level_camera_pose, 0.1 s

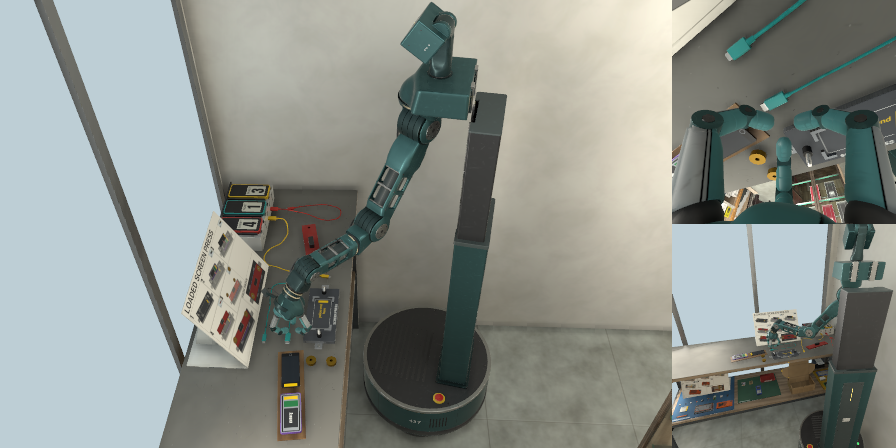R -213 1605 1209, -1 100 -5, 89 3 46, 27, tips 0 -21 137, 19 11 136, -19 11 136. Base. Camera 1646, -3 69 72, 100 5 0
R447901552499600495589503546027t500500500i500500500m500500500 B500500500

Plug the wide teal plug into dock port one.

R447901552499600495589503546026t500499499i497499500m499500500
